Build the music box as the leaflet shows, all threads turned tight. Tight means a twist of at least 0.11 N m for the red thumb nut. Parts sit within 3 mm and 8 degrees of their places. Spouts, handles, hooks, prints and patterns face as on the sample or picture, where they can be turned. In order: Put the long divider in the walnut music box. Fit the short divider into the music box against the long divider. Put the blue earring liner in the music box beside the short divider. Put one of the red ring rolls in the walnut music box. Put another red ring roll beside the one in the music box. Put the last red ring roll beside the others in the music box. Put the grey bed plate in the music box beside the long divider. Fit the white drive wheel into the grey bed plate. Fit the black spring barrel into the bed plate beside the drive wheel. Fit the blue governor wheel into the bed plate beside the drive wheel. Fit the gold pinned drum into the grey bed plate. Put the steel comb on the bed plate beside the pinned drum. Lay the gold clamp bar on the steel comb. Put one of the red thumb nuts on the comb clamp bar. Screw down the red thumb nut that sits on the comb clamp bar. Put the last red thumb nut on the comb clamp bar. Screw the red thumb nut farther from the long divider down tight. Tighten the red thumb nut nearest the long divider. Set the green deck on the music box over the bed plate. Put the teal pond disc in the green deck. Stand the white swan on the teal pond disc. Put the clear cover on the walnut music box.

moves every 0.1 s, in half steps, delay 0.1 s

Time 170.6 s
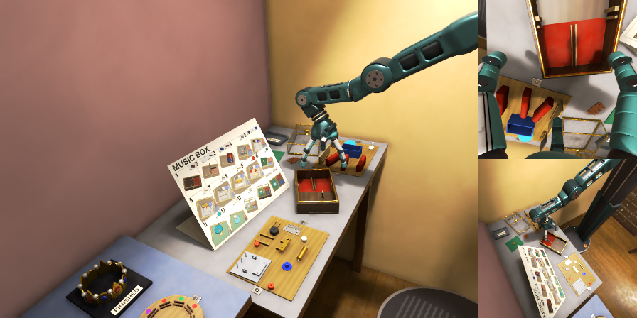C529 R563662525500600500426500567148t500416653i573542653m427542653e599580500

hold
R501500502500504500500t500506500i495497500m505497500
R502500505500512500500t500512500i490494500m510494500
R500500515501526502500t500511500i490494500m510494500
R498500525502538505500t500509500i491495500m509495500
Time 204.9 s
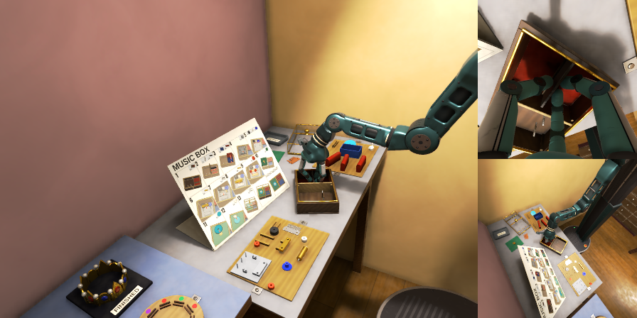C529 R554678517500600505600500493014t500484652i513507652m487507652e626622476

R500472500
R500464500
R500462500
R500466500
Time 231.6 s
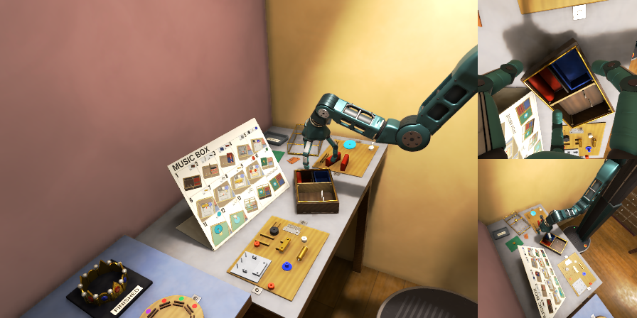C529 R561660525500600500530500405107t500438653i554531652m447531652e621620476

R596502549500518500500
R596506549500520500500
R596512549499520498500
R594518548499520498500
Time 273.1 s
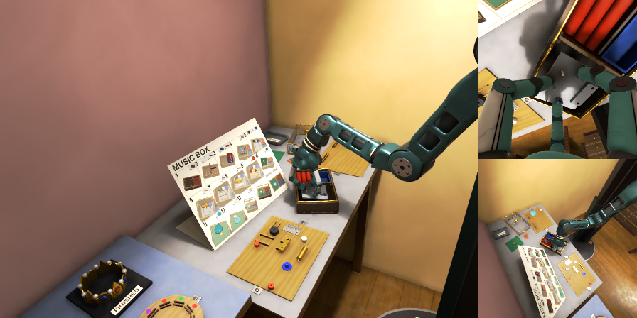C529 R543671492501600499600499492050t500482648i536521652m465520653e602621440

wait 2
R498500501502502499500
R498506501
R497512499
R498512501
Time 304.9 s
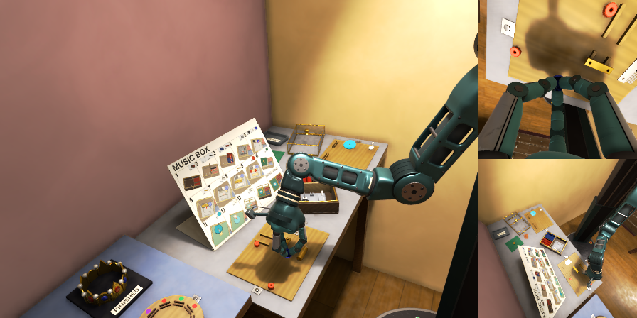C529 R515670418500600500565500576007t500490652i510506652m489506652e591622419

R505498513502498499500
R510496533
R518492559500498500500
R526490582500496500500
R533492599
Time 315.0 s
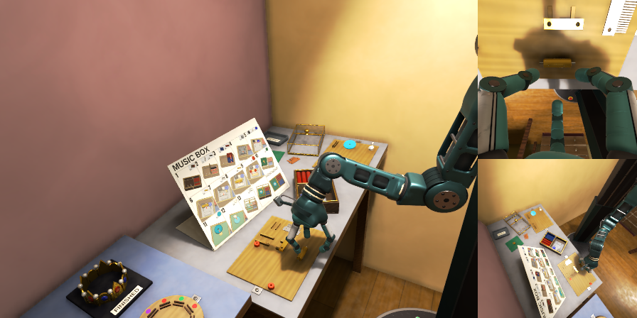C529 R532675425500600500589500546059t500462653i533519653m467519653e610628416

R498536501
R500522500500500500500
R500510500
hold
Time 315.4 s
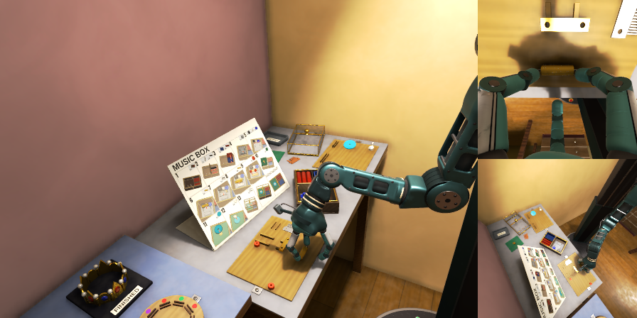C529 R532680425500600500589500546059t500462653i533519653m467519653e611628416

R500500500
hold
Rt500504500i497498500m503498500
Rt500509500i492495500m507496500
Rt500513500i489494500m511494500
Rt500502499i497498499m502499499
Rt500507498i491495497m508496498
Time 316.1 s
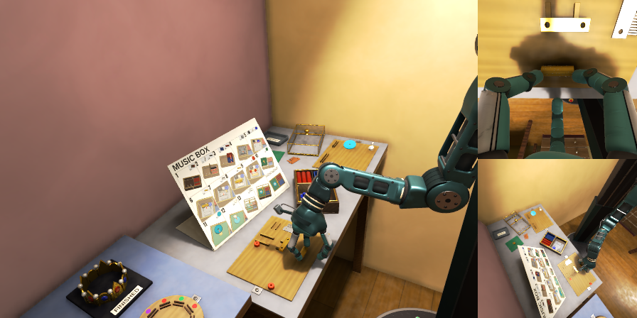C529 R532680425500600500589500546044t500471653i527516654m475515653e611628416

Rt500508497i489493495m509495496
Ri488493496m510494497
Rt500510497i487493495m507496497
Rt500511497i486492495m505497499
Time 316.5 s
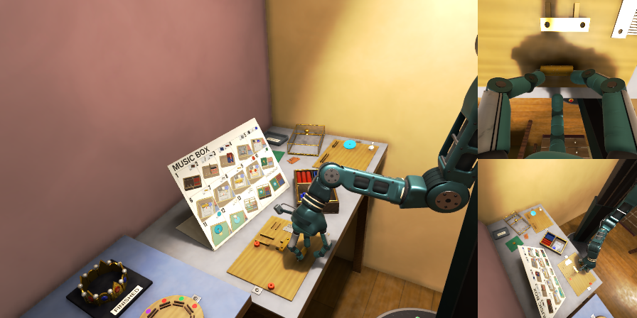C529 R532680425500600500589500546036t500471652i526515653m483510649e611628416

Rt500512496i485491494m504498498
Rt500513496i484491494m503498499
R500498500
R500492500
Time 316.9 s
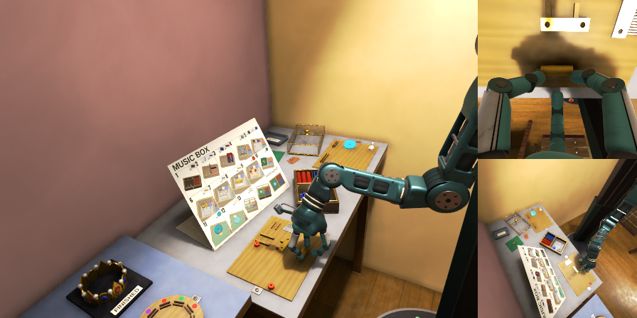C529 R532680425500600500589500546033t500471653i527515653m488507648e611628416

R498478501t500511496i486492494m499501500
R498464501t500507497i490494496m494503502
R500458500t500506498i491495497m493504503
R500458500
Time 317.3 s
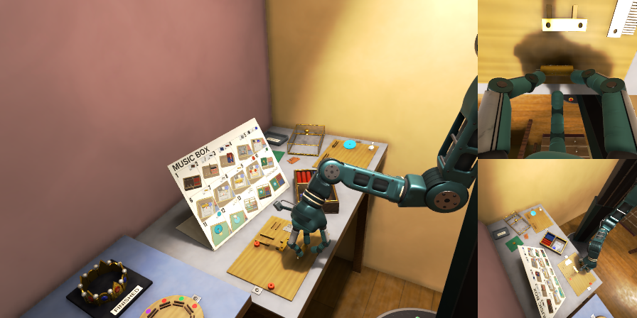C529 R532675426500600500589500546035t500471653i527515653m485508648e610628416

R500466500
R500476500
R500488500
hold
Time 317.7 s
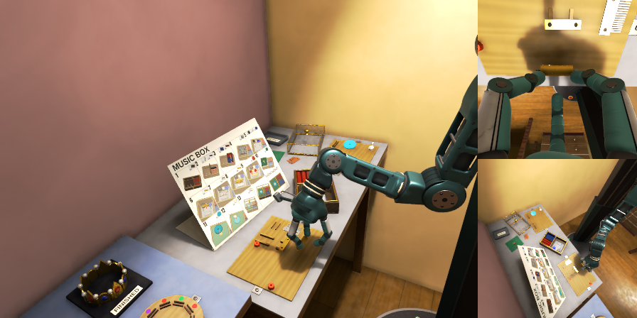C529 R532668425500600500589500546038t500471653i526515653m481511650e609628417

hold
hold
R500494500
R500482500e500482500
R500466500e500464500
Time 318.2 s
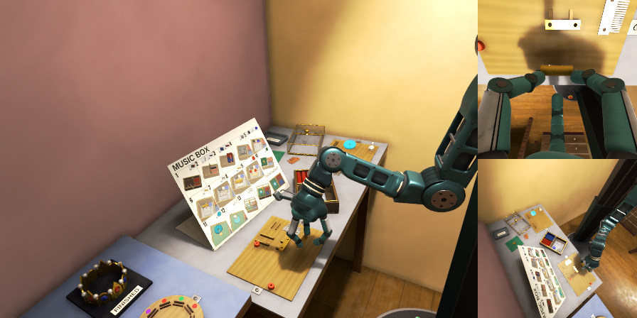C529 R532667425500600500589500546038t500471653i526515653m481511650e608627417

R500458500e500454500
R500462500e500460500
R500474500e500472500
hold
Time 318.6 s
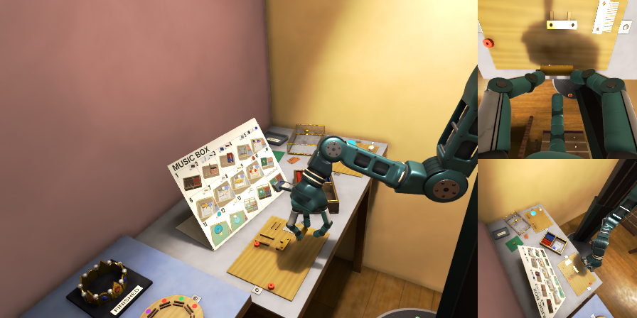C529 R532659426500600500589500546038t500471653i526515653m481511650e609618417

hold
hold
hold
R505498513500498500500
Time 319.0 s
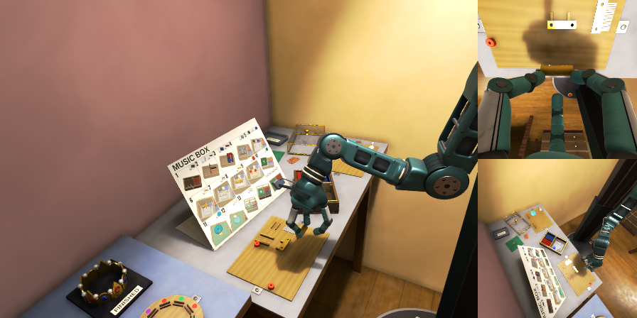C529 R532659426500600500589500546038t500471653i526515653m481511650e609618417

R510498528500494500500
R518498553500490500500
R523500574500486500500
R528500592500482500500
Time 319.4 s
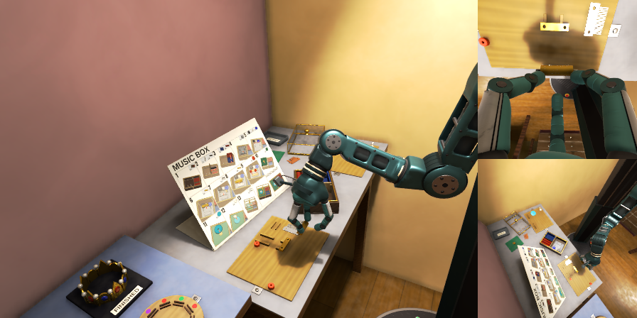C529 R534658433500600500586500551038t500471653i526515653m481511650e608618419

R530498602502478499500
R533498605502478499500
R532500603500478500500
R532504603499478498500
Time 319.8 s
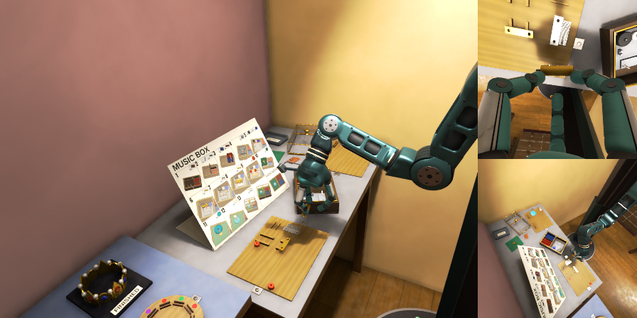C529 R541658455500600500577500563038t500471653i526515653m481511650e605616428

R532508603501478497500
R532514603502478499500t500507498m501500500
R531522600502480499500
R527526588502482499500t500508497i489494496m502499499
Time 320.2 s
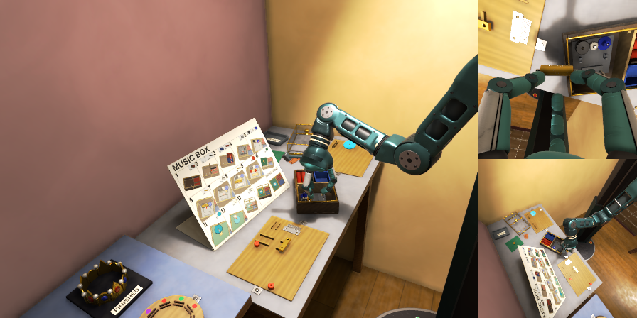C529 R548661476500600500566500575038t500471653i526515653m481511650e601611441

R523528573500484500500t500509497i488493495m503498498
R516522549500490500500t500510497i486492495m504497498
R509514531502494499500t500511496i485491494m505497498
R503506514i486492495m502499500
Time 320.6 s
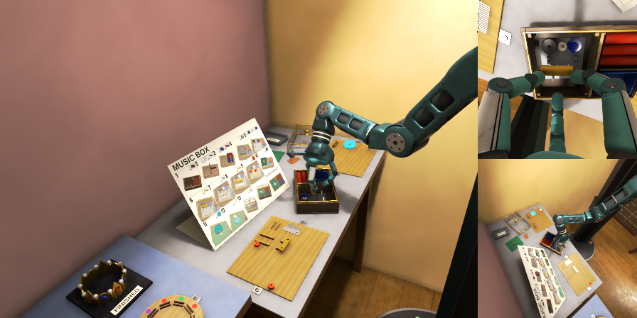C529 R552666490500600499559500581035t500471653i526515653m485509649e599607450

Rt500507498i491495497m496502502
Rt500506498i492495497
hold
hold
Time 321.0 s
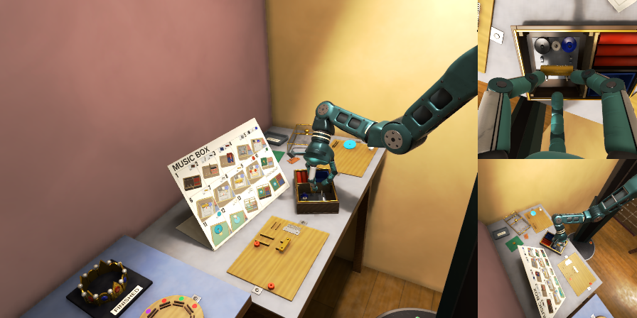C529 R552667491500600500558499581037t500471653i526515653m483510650e599606451

hold
R499506498498498501500
R499520498
R500532500498498501500
R500532500
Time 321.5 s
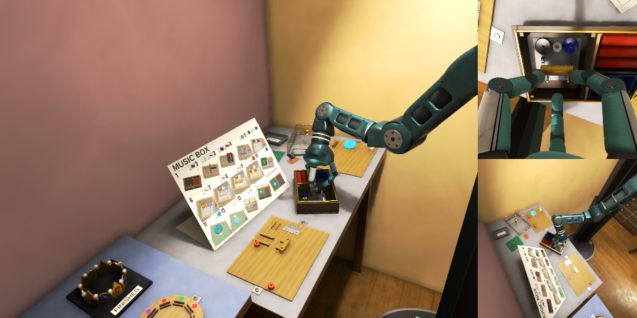C529 R552669491500600499557500582037t500471653i526515653m482510650e599606451

R500526500
R500516500
hold
hold
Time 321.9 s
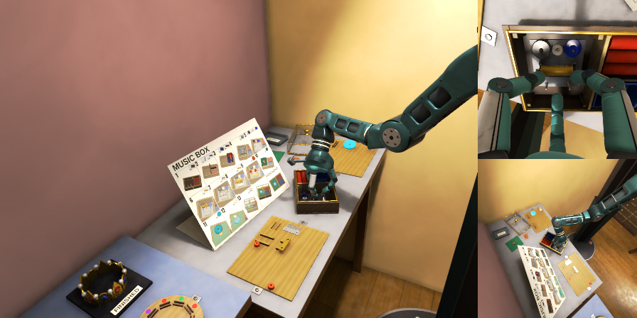C529 R552674491500600499557501582037t500471653i526515653m482510650e598605452

hold
hold
R498502501
R498508501
R498514501
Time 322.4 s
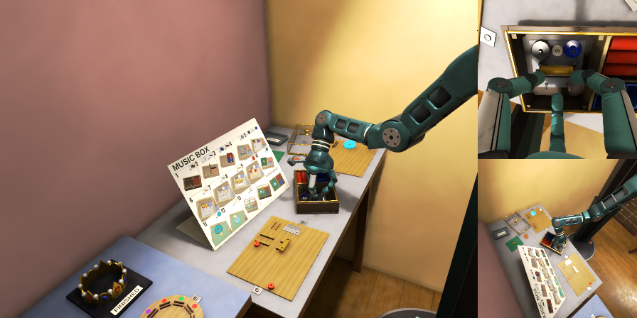C529 R552675491500600499557501582037t500471653i526515653m482510650e598605452

R499516498
R500514500
hold
R500502500
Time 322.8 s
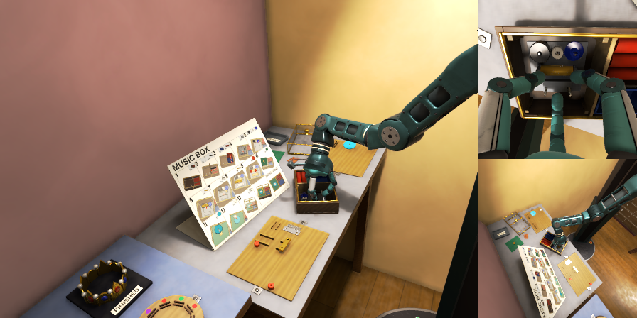C529 R552678491500600499557501582037t500471653i526515653m482510650e598605453

hold
hold
Rt500505498i493496497m498501500
Rt500501499i497498498m494503501
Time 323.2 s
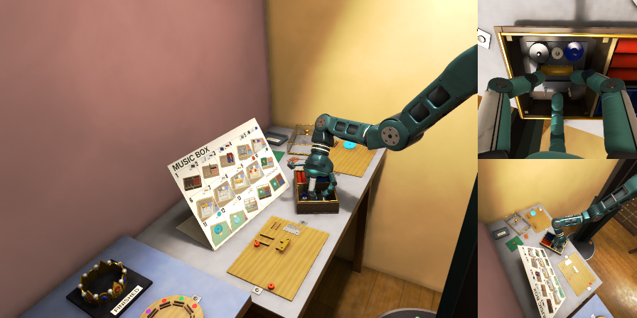C529 R552678491500600499557501582038t500471653i526515653m482511650e598605453

Rt500496500i502501499m490506502
Rt500495500i503502500m490506502
Rt500495500i504502500
Rt500498500
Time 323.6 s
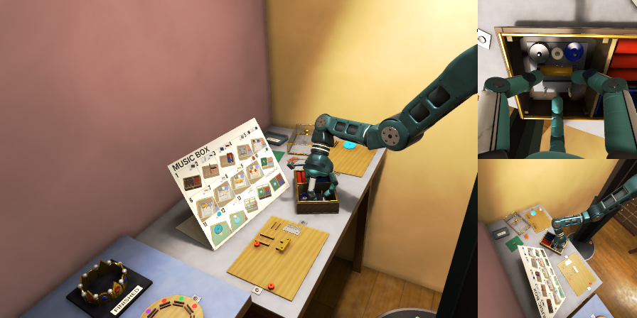C529 R552678491500600499557501582048t500466653i528516652m474515652e598605453

Rm495503501
Rm494503501
R502498499m494504501
R502494499m493504501
R504484499m493504501
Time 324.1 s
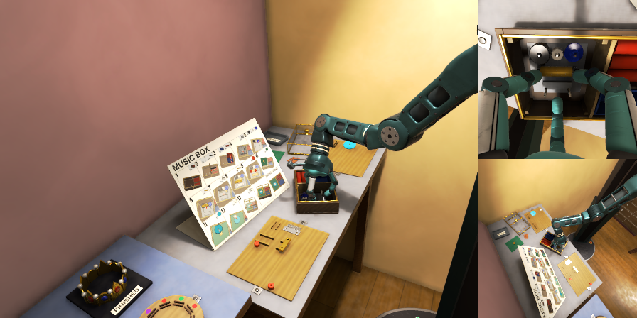C529 R551677491500600499557501582051t500466653i530517652m472516652e598605453

R504472499m493504501
R502464499m497502500
R500460500m502499500
R500466500m504498500
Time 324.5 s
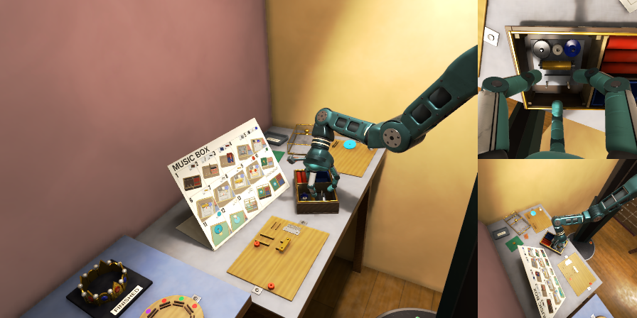C529 R552670491500600499557501582055t500466653i530517652m467519653e599606451

R500474500
R500484500
hold
hold
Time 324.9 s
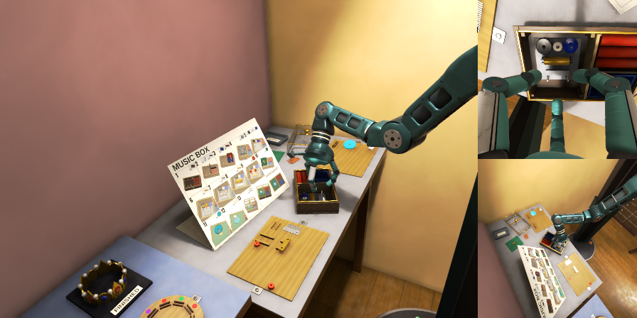C529 R552667491500600499557501582052t500466653i530517652m470517653e599606451

hold
R493500494502508499500t500494500i505503500m495503500
R486500484504516499500t500491500i508504500m492504500
R478500470506526498500
R469500458507538495500
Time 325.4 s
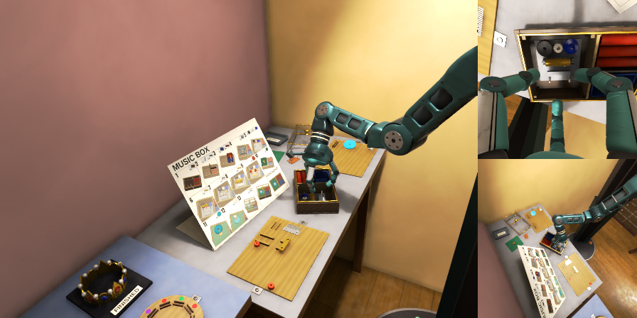C529 R550667489501600501563499578064t500459653i535520652m465520653e599608447

R459500447511550494500
R452500439515560494500
R450502435516564496500
R450504435516564498500
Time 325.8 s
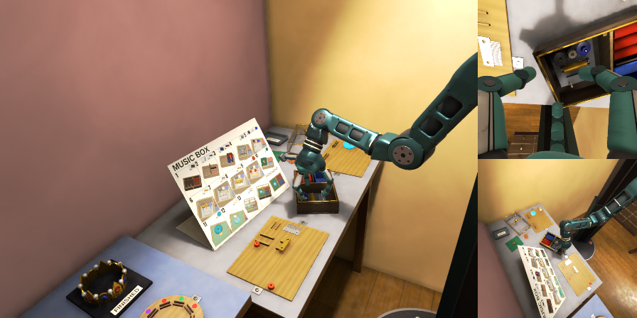C529 R541667478507599508587490548070t500457653i537522652m463522653e600613434

R450508435516562498500
R451516437519562499500
R456520444518554502500
R463524452514544503500
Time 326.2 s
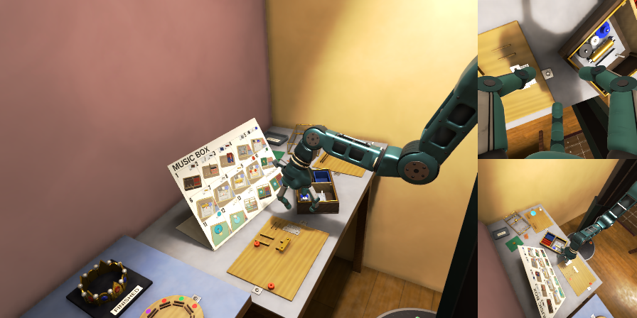C529 R531669465514598516599486504070t500457653i537522652m463522653e599615425

R475520467510532503500
R483514478507522502500
R492508490
hold
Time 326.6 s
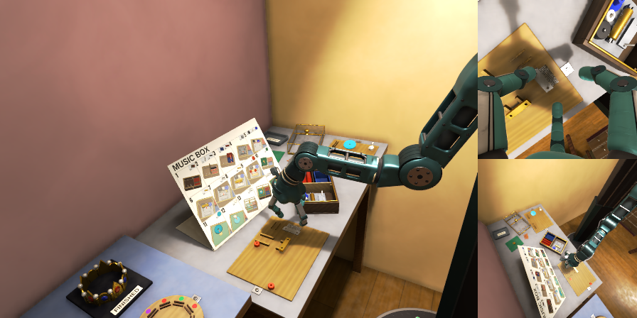C529 R526673459516597520598487482070t500457653i537522652m463522653e596614422

R500500500500500500500
hold
hold
R499510498
R501524497
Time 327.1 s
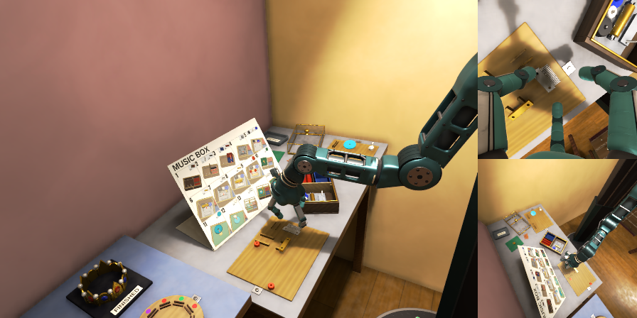C529 R526673459516597520598487482070t500457653i537522652m463522653e596614422

R501538497
R500544500
R500534500
R500522500
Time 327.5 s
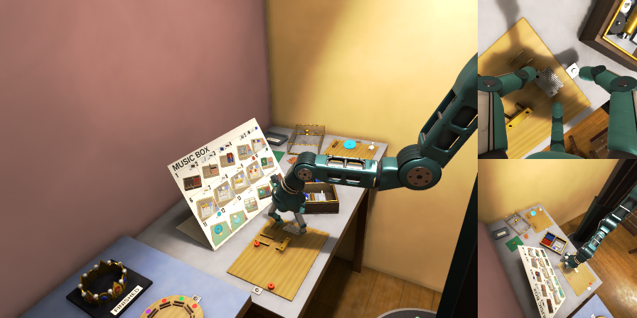C529 R526681458516597520598487482070t500457653i537522652m463522653e596614422

R500510500
hold
hold
Rt500503500i498499500m502499500
